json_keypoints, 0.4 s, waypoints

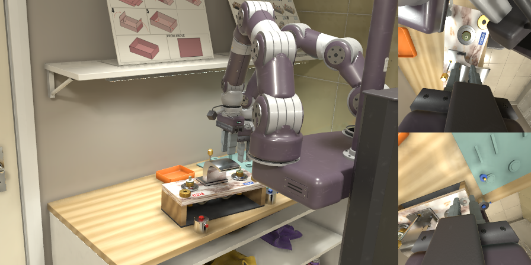R 460 -80 142, 0 0 -100, -24 -97 0, 24. L 406 46 212, -1 1 -100, -100 6 1, 24. Base. Camera -652 937 686, 78 -56 -29, -58 -82 4
{"right": {"points": [460.1, -80.2, 261.7, 465.7, -58.9, 141.7, 455.3, -101.2, 141.6]}, "left": {"points": [407.5, 45.1, 332.3, 384.6, 47.8, 212.5, 428.3, 45.0, 212.1]}, "base": [0.0, 0.0, 0.000]}

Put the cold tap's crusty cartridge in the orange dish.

{"right": {"points": [478.1, -150.5, 206.1, 479.2, -129.7, 86.1, 476.3, -171.3, 86.1]}, "left": {"points": [410.4, -14.8, 288.4, 387.9, -13.0, 168.6, 431.6, -15.7, 168.3]}, "base": [0.5, 0.3, 0.000]}
